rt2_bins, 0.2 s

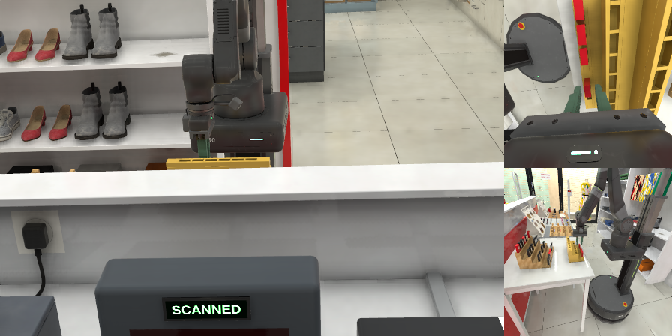R 394 -48 66, 0 0 -100, 100 1 0, 26. Base. Camera 2020 252 751, -91 -10 -40, -9 99 -5

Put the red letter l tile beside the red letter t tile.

0 132 129 159 128 128 128 195 128 128 128
